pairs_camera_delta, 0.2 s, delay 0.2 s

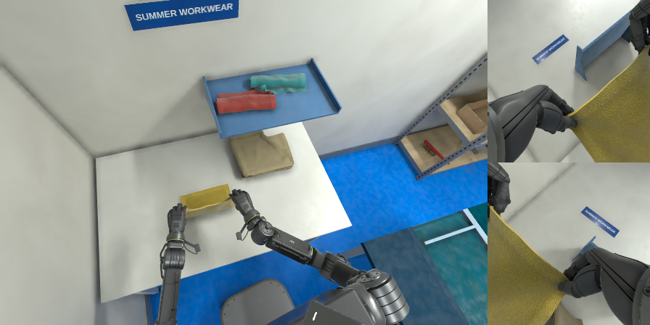R -46 138 1040, -41 -23 88, -32 -87 -38, 1, tips 15 31 105, 19 45 106, 3 45 106, -11 38 102, -24 40 92. L -239 184 1002, -7 -32 95, -1 95 32, 0, tips 12 -35 105, 19 -44 106, 3 -45 105, -11 -38 102, -23 -40 92. Base. Camera 1214, 6 -47 -88

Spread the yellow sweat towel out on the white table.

R: position x=+10 y=+52 z=+15 rotation rx=+0.0 ry=-0.2 rz=-0.4 grip=-1 thumb thumb_x=+1 thumb_y=+28 thumb_z=-13 index index_x=-3 index_y=-16 index_z=-7 middle middle_x=+1 middle_y=-9 middle_z=-5 ring ring_x=+0 ring_y=+0 ring_z=+0 | L: position x=+10 y=+52 z=+16 rotation rx=-0.1 ry=+0.0 rz=+0.0 thumb thumb_x=+4 thumb_y=-27 thumb_z=-13 index index_x=-3 index_y=+17 index_z=-7 middle middle_x=+1 middle_y=+6 middle_z=-3 ring ring_x=+0 ring_y=+0 ring_z=+0 little little_x=+0 little_y=+0 little_z=+0 | base forward=+0 left=+0 turn_left=+0.0
